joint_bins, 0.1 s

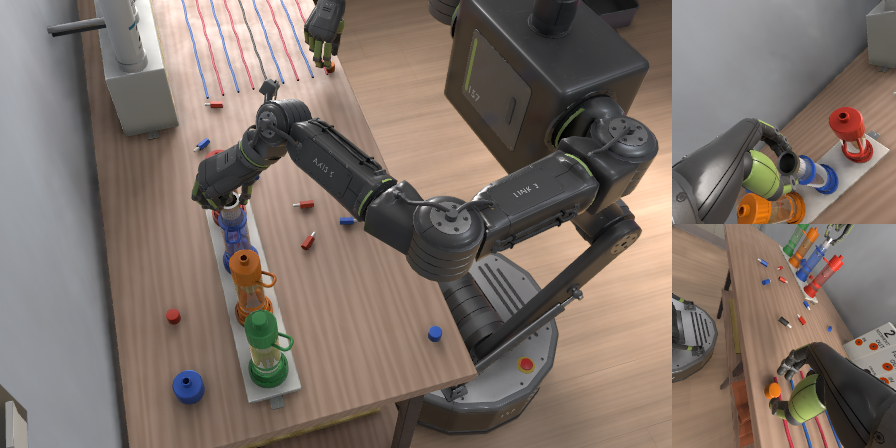R joints 95 132 -116 109 118 -56 -77, 167 -503 40, 0 0 -100, 77 64 0, 34, tips 15 22 124, 24 71 125, 6 72 125, -10 41 66, -22 39 60. L joints 95 10 -90 82 64 -69 58, 558 -75 205, 0 -2 -100, -94 34 -1, 31, tips 15 -22 124, 24 -69 125, 7 -69 125, -10 -43 56, -22 -42 51. Torso joints 406. Base. Camera 700 644 1120, -25 -53 -81, -90 43 0

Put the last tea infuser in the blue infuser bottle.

128 128 128 128 128 128 128 90 128 128 128 128 128 128 128 128 128 128 128 128 128 128 128 125 128 127 128 125 130 129 44 128 128 128 128 128 128 128 128 128 128 128 128 128 128 128 128 128 128 128
